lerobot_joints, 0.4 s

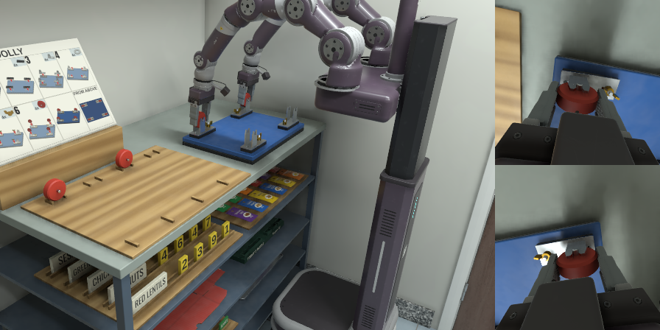R joints -2 55 25 63 -1 31 3, 568 -168 95, 12 0 -99, 0 -100 0, 59. L joints -3 55 26 62 -1 31 4, 566 162 94, 11 0 -99, 1 -100 0, 59. Torso joints 861. Base. Camera -360 1429 634, 45 -79 -42, -86 -51 5
{"right_j1.pos": -2.5, "right_j2.pos": 54.9, "right_j3.pos": 24.8, "right_j4.pos": 62.9, "right_j5.pos": -0.6, "right_j6.pos": 30.6, "right_j7.pos": 2.7, "right_grip.pos": 62, "left_j1.pos": -3.2, "left_j2.pos": 54.7, "left_j3.pos": 25.8, "left_j4.pos": 62.0, "left_j5.pos": -0.7, "left_j6.pos": 31.5, "left_j7.pos": 4.4, "left_grip.pos": 62, "t1.pos": 861.3, "forward.pos": 0.0, "left.pos": 0.0, "turn_left.pos": 0.0}

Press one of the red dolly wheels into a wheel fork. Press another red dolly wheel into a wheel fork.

{"right_j1.pos": -2.4, "right_j2.pos": 54.8, "right_j3.pos": 25.1, "right_j4.pos": 63.2, "right_j5.pos": -0.6, "right_j6.pos": 30.4, "right_j7.pos": 2.7, "right_grip.pos": 52, "left_j1.pos": -3.2, "left_j2.pos": 54.9, "left_j3.pos": 25.8, "left_j4.pos": 61.9, "left_j5.pos": -0.7, "left_j6.pos": 31.6, "left_j7.pos": 4.3, "left_grip.pos": 52, "t1.pos": 859.0, "forward.pos": -0.1, "left.pos": 0.2, "turn_left.pos": 0.0}
